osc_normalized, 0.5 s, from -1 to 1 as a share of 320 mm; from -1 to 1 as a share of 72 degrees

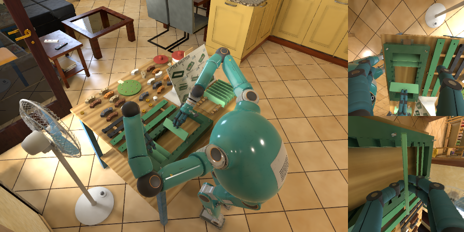R 382 59 111, 13 70 -70, 7 70 71, 2, tips 0 -10 144, 12 9 146, -12 9 146. L 411 329 244, -2 -10 -99, 99 -11 -1, 126, tips 0 75 145, 12 -74 147, -12 -74 147. Base. Camera -82 760 1122, 38 -55 -74, -82 -57 0

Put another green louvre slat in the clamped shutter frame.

[0.013, 0.133, -0.042, 0.034, -0.006, 0.000, 1.00, 0.000, 0.000, 0.000, 0.000, 0.000, 0.000, 0.000, 0.000, 0.000, 0.000, 0.000, 0.000, 0.000, 0.000, 0.000, -1.00, 0.000, 0.000, 0.000, 0.000, 0.000, 0.000, 0.000, 0.000, 0.000, 0.000, 0.000, 0.000]
